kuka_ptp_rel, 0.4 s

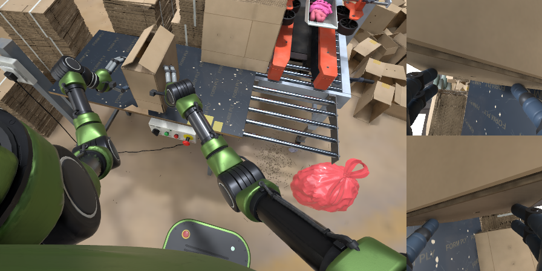R joints -45 37 61 4 -63 20, 657 331 178, 80 53 -30, 39 -8 92, 95, tips 0 -56 145, 12 55 147, -12 56 147. L joints 43 31 73 35 -100 -56, 653 503 181, 84 -46 -30, -38 -8 -92, 96, tips 0 58 145, 12 -55 147, -12 -56 147. Torso joints 554. Camera 98 21 822, 47 13 -87, 27 -96 0

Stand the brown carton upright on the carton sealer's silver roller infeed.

R: PTP_REL {A1 -0.01, A2 0.20, A3 2.80, A4 -0.13, A5 -3.00, A6 0.29}
R: GRIP(97.6)
L: PTP_REL {A1 -0.02, A2 0.49, A3 2.37, A4 0.29, A5 -2.11, A6 1.56}
L: GRIP(94.7)
L: SET_thumb({thumb_x 0.0, thumb_y -1.4, thumb_z 0.3})
